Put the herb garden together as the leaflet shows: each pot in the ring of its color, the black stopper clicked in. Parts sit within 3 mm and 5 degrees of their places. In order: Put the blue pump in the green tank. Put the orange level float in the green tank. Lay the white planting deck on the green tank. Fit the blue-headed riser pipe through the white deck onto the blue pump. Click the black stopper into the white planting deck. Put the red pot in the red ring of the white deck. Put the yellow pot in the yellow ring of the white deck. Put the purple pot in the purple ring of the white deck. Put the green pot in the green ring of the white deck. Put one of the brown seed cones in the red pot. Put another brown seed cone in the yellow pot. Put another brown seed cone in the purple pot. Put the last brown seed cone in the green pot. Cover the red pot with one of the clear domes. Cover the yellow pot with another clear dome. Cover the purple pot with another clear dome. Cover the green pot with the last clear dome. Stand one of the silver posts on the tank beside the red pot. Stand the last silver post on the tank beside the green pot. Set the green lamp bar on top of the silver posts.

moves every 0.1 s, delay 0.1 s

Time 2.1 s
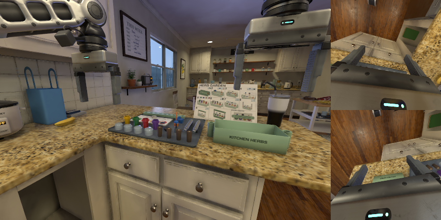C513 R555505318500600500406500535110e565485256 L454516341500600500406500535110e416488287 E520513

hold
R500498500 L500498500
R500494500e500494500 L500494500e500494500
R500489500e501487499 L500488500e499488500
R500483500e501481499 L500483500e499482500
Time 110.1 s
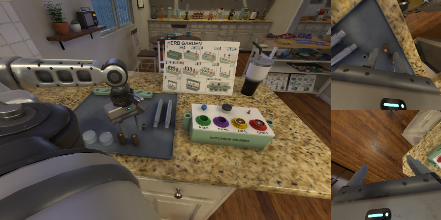C540 R617527230500600500431500572110e599494164 L472590326506599492421500438043e400528309 E546540

L501512500
L500514500
L500512500
L500507499
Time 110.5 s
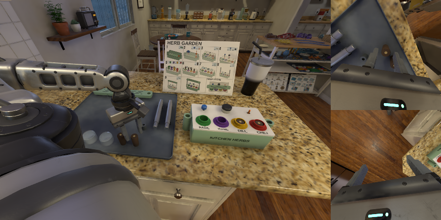C540 R617527230500600500431500572110e599494164 L472595326506599491421500438043e401528310 E546540

hold
hold
L500500500500500500472
hold
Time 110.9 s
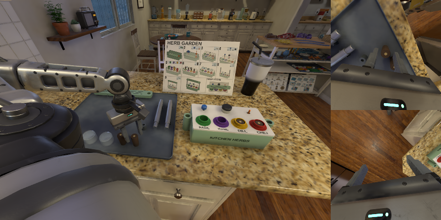C540 R617527230500600500431500572110e599494164 L472596326506599492421500438042e401528310 E546540

hold
hold
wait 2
L506490501
L514480502
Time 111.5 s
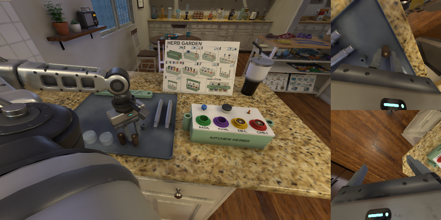C540 R617527230500600500431500572110e599494164 L472595326506599492421500438026e401528310 E546540

L527476504
L539476506
L546476506
L547477506e544505541
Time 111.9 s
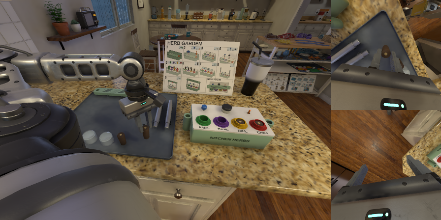C540 R617527230500600500431500572110e599494164 L486585328506599492421500438026e409530321 E546540

Re500498499 L547478506e547500536
L548479506e549498531
L548480506e550495525
L548480506e551494521
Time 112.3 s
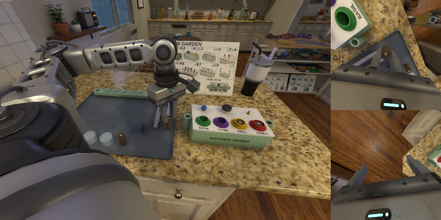C540 R617527230500600500431500572110e599494164 L507576330506599492421499438026e429532337 E546540

L548481507
L549483507
L550487506
L551490506
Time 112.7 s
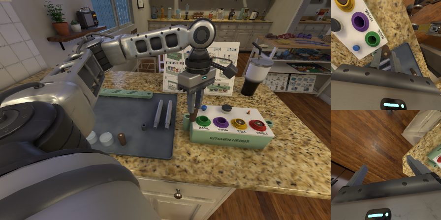C540 R617527230500600500431500572110e599494164 L528568333506599491421499438026e452529344 E546540

L551495507
L548501507
L537508506
L524512504
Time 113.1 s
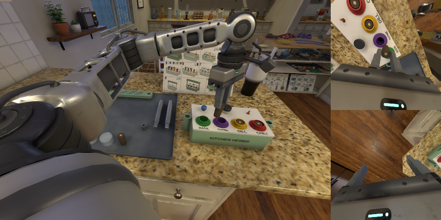C540 R617527230500600500431500572110e599494164 L549567336506599491421499438026e474528345 E546540

L511509502
hold
hold
hold
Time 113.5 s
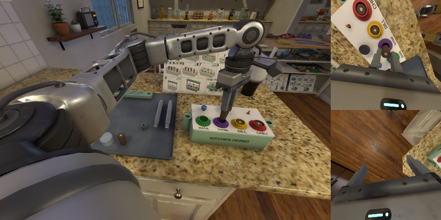C540 R617527230500600500431500572110e599494164 L554570336506599492421500438026e480529344 E546540

L500509500
L500518500
L500524500e498508501
L500525500e498507501
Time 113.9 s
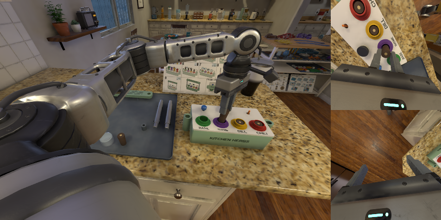C540 R617527230500600500431500572110e599494164 L554575336506599492421500438026e479531344 E546540

L499522500
L499517500
L500509500
L500504500500500500511
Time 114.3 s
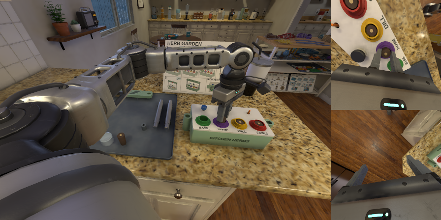C540 R617527230500600500431500572110e599494164 L553583336506599492421500438026e478534344 E546540

hold
hold
hold
hold
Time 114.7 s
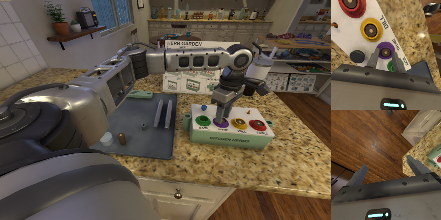C540 R617527230500600500431500572110e599494164 L553584336506599492421500438037e478534344 E546540

hold
L496490500
L489481499
L473483498
L458492496
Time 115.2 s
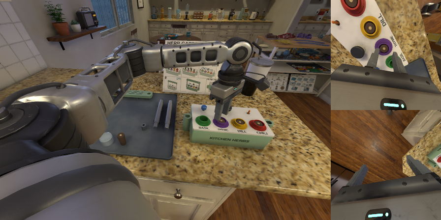C540 R617527230500600500431500572110e599494164 L550579336507599492421500438037e476533345 E546540

L451499495
L450504495500500500503
L450508495
L449509495499500501500
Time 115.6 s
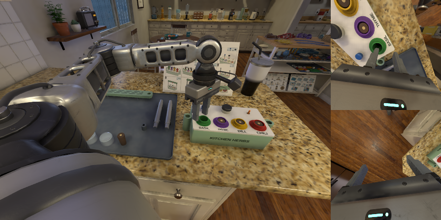C540 R617527230500600500431500572110e599494164 L529579334507599492421501438040e457533345 E546540

L450509495
L450509495
L450508495
L450508495
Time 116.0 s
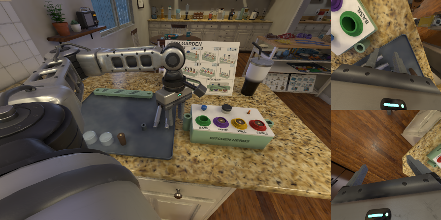C540 R617527230500600500431500572110e599494164 L507582332507599492421500438040e434534339 E546540

L451509495
L450509495500500501503
L450508495
L450508495e459494454
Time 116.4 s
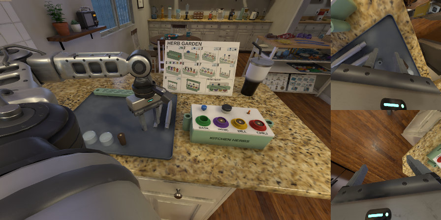C540 R617527230500600500431500572110e599494164 L485586330506599492421500438043e413531325 E546540

L451508495
L454508496
L462507496
L472505497
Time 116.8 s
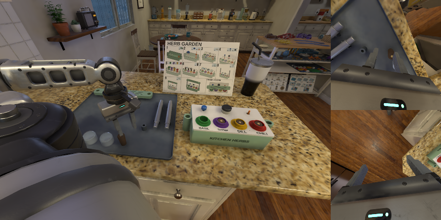C540 R617527230500600500431500572110e599494164 L465590328506599492421500438043e397529304 E546540

L485502499500500500500
hold
hold
hold
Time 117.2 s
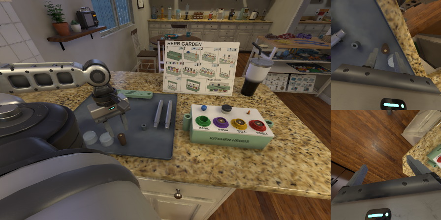C540 R617527230500600500431500572110e599494164 L459591327507599492421500438043e394527296 E546540

L500506501
L500513501
L501515500
L500513500
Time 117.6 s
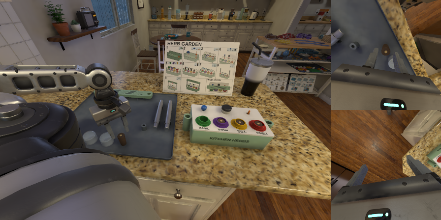C540 R617527230500600500431500572110e599494164 L459594328506599491421500438043e394527297 E546540

L500507500
L500502500
hold
L500500500500500500472
hold
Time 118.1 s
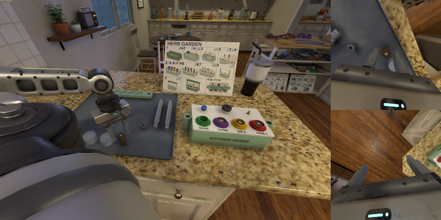C540 R617527230500600500431500572110e599494164 L459597328506599492421500438043e395527298 E546540

hold
hold
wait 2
L503489500e500505500
L509479501
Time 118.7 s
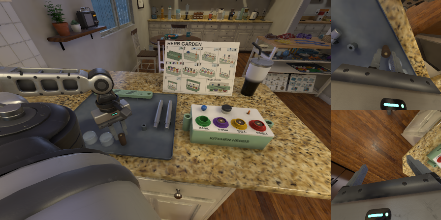C540 R617527230500600500431500572110e599494164 L459597328506599492421500438026e395527298 E546540

L522475504
L535475506
L543478507
L546482506
